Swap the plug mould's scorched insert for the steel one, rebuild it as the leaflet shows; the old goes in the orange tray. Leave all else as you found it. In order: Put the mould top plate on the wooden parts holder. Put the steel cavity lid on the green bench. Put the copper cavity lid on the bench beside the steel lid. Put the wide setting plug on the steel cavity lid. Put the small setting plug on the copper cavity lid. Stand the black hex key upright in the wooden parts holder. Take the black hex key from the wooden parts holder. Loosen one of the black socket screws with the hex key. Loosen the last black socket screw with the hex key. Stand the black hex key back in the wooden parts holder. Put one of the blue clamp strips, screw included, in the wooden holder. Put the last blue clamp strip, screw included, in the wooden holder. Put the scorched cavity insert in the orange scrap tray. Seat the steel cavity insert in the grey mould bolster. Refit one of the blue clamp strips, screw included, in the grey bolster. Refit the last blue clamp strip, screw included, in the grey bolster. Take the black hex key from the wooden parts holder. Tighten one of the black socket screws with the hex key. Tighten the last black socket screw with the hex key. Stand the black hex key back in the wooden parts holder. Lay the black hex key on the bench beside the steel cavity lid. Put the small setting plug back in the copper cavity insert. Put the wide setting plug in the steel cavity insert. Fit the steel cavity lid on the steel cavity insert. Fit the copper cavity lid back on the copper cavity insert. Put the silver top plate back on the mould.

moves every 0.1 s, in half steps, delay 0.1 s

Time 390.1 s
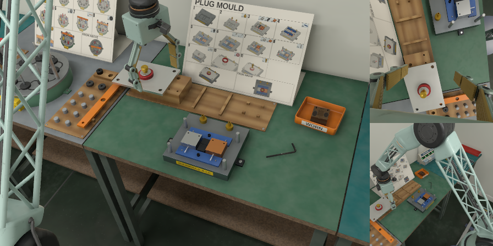C546 R455697504501600498431499428153e431530425

R446510583504460501504
R464522556504472501500
R482530528503484503500
R496522507505492504500
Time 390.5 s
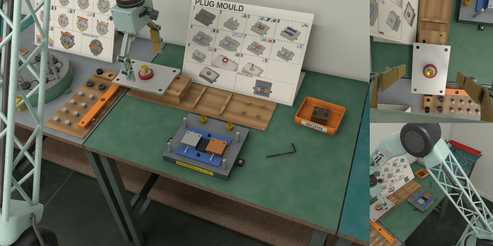C546 R444699521501600498454499411166e425537435

hold
R502500499
R499500502502502501500
R500500500
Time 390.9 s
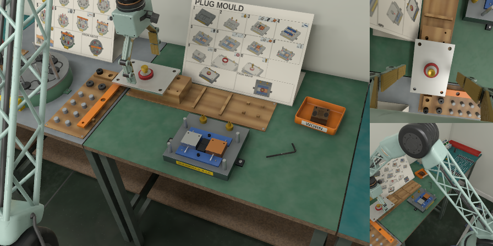C546 R443701522500600500457500410166e425538436

hold
hold
hold
R500516500
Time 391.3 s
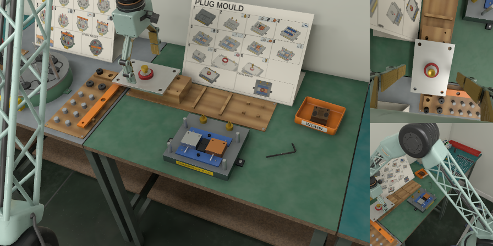C546 R443701522500600500456500410166e425538435

R500530500
R500542500
R500540500
R501536498
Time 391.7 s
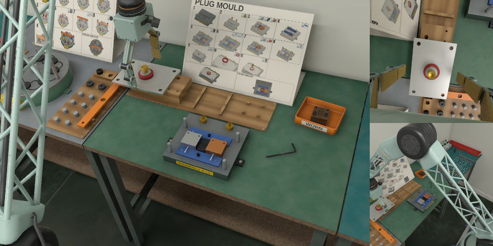C546 R443706522500600500456500410166e426540438

R501532498
R500518500
hold
R500498500
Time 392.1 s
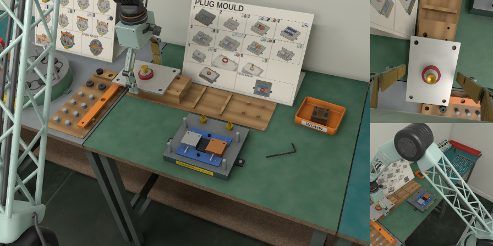C546 R443713521500600500456500410166e427543441

R500498500500500500464
R500500500
hold
hold
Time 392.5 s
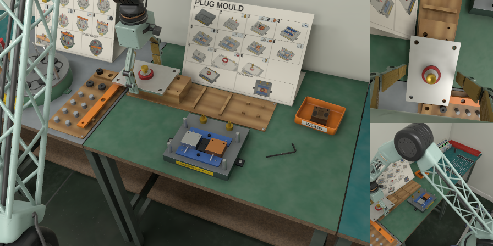C546 R443712522500600500456500410158e426543441

hold
hold
hold
hold
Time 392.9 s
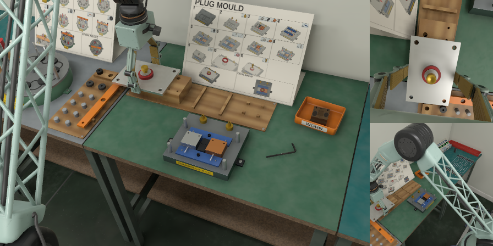C546 R443712522500600500456500410143e426543441

R504478493
R511456482
R527444454
R543450425
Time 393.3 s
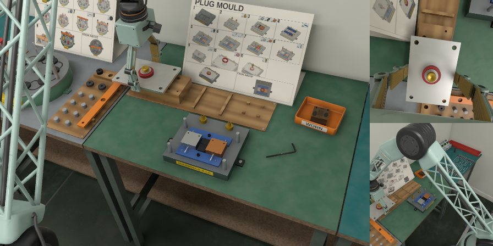C546 R445708519500600500456500410143e427541438

R553468407
R558480402
R558490402
R557492399
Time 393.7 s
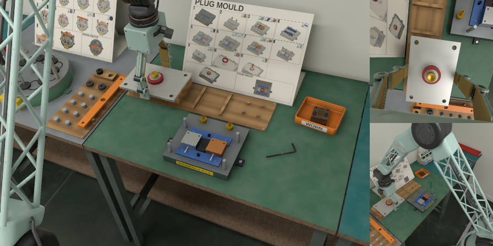C546 R456703500499600502456501410143e432530425

R557490399
R559492400
R559490400
R558490402
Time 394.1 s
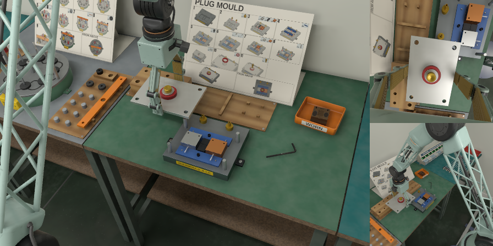C546 R467703480499600502456501410143e439524415

R559490400
R558490402
R558492402
R556492401
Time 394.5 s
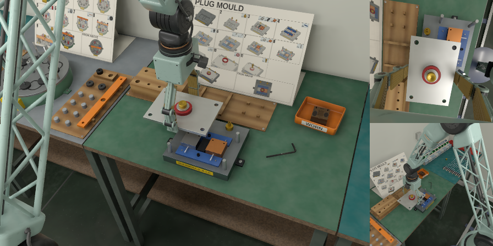C546 R479702459499600501457501410143e446519403

R556494403
R551498410
R538510438
R520522466
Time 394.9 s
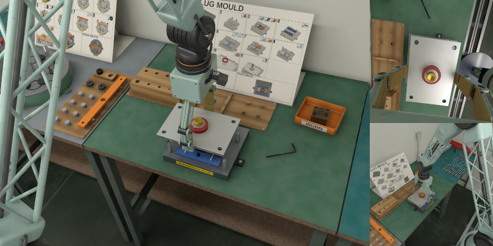C546 R490702440499600502456501410143e454516393

R507516489
hold
hold
R500494500
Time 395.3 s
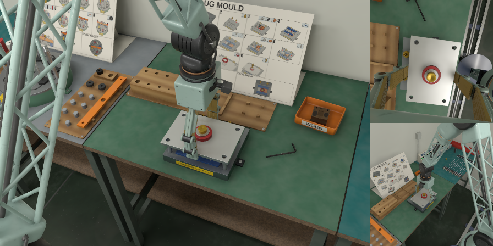C546 R492706438500600500456500410143e457518393

hold
hold
hold
hold
R501508498
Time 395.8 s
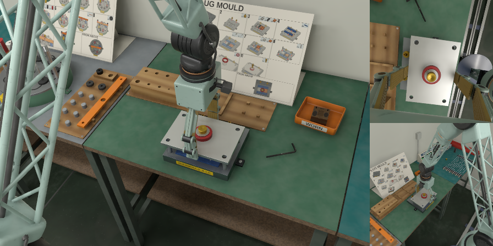C546 R492706438500600500456500410143e457518393

R501520498
R500528500500502500500
R500522500
R502512501
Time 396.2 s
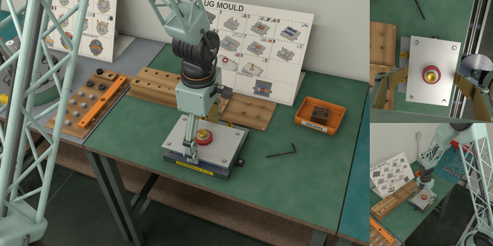C546 R492711438500600500455500410143e459520396

hold
hold
R500500500
R500494500
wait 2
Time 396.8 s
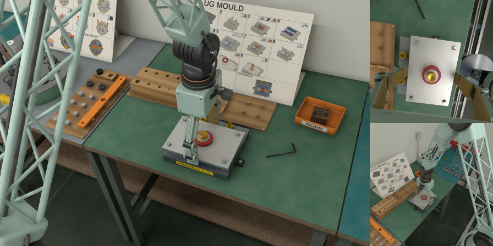C546 R492712438500600500456500410143e460521397

hold
R500500500500500500519
hold
hold
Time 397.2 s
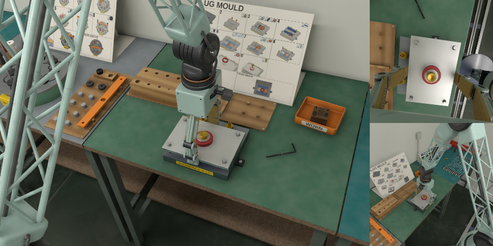C546 R492712437500600500456500410143e460521397

hold
R500500500
R500486500
R500466500
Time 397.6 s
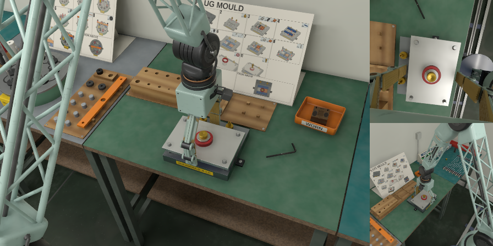C546 R492712438500600500456500410162e460521397

R495438488
R488420476
R482410466
R480412466
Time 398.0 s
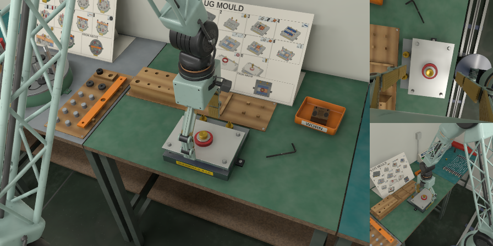C546 R491701435500600500456500410162e454514389

R485428471
R488448476
R493472488
R497490495
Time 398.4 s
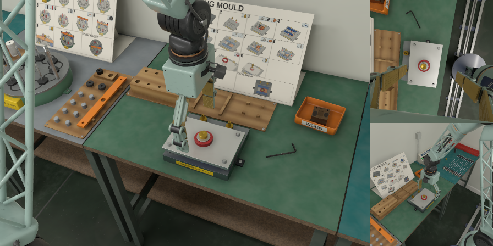C546 R488685429501600501456501410162e443505375

R500500500
hold
hold
hold
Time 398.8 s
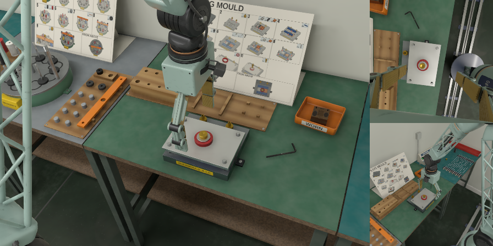C546 R487684428500600500456500410162e443505374

R499500502
hold
hold
hold
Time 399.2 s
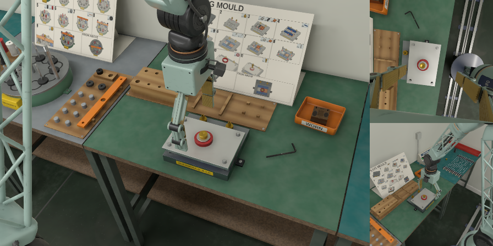C546 R487684429500600500456500410162e443505374

hold
hold
hold
hold
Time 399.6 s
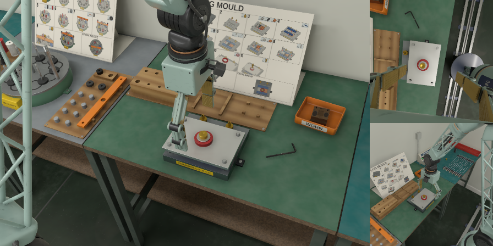C546 R487684429500600500456500410162e443505374

hold
hold
hold
hold
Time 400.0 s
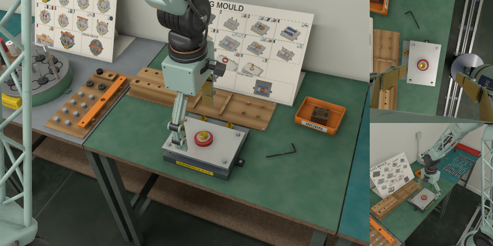C546 R487684429500600500456500410162e443505374

done
